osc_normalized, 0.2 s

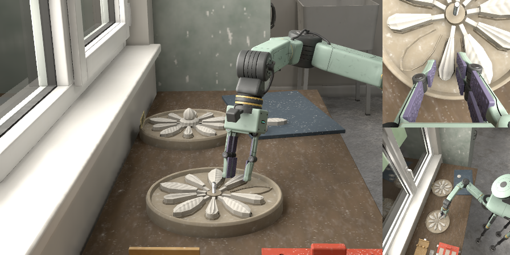R 627 342 50, 6 34 -94, 98 -19 -1, 34. Base. Camera 268 1576 582, 34 -89 -31, -94 -35 -3

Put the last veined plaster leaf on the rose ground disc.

[0.000, 0.000, 0.008, 0.000, 0.000, 0.000, 0.40, 0.000, 0.000, 0.000]
